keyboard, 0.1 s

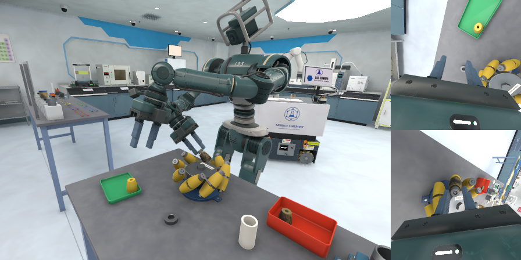R 23 305 693, 65 70 -29, 71 -70 -11, 29. L -150 208 504, -28 94 -20, 60 34 73, 45. Base. Camera 424, 1 31 95, 100 -3 0

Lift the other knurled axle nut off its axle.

R> i8 e8 l4
